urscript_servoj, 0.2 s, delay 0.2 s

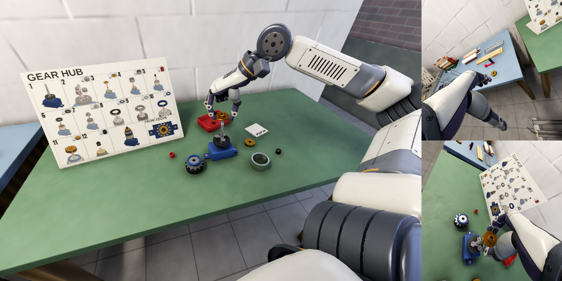R joints 137 83 -115 115 109 -70 -7, 454 -331 1014, 0 0 -100, 77 64 0, 36, tips 15 20 124, 24 70 126, 6 72 125, -10 42 57, -22 42 52. L joints -50 83 96 110 93 -99 13, 376 499 1090, 0 0 -100, -100 0 0, 96, tips 15 12 123, 21 -106 124, 4 -106 125, -13 -107 122, -28 -104 102. Torso joints 571. Base. Head -36 41. Camera 119 -49 1291, 62 -44 -65, -58 -81 0
servoj([2.3872, 1.4419, -2.0053, 2.0047, 1.8981, -1.2275, -0.1166]) # right
rq_move(160) # right
set_thumb([0.015, 0.020, 0.124]) # right
set_index([0.024, 0.070, 0.126]) # right
set_middle([0.006, 0.072, 0.125]) # right
set_ring([-0.010, 0.042, 0.057]) # right
set_little([-0.022, 0.042, 0.052]) # right
servoj([-0.8642, 1.4419, 1.6672, 1.9184, 1.6180, -1.7200, 0.2216]) # left
rq_move(0) # left
set_thumb([0.015, 0.012, 0.123]) # left
set_index([0.021, -0.106, 0.124]) # left
set_middle([0.004, -0.106, 0.125]) # left
set_ring([-0.013, -0.107, 0.122]) # left
set_little([-0.028, -0.104, 0.102]) # left
set_torso([0.571])
set_base([0.000, 0.000, 0.0000])
set_head([-0.6201, 0.7112])

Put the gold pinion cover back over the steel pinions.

servoj([2.3796, 1.4470, -2.0073, 2.0099, 1.8915, -1.2196, -0.1181]) # right
rq_move(201) # right
set_thumb([0.015, 0.028, 0.123]) # right
set_index([0.024, 0.067, 0.125]) # right
set_middle([0.006, 0.067, 0.124]) # right
set_little([-0.021, 0.041, 0.052]) # right
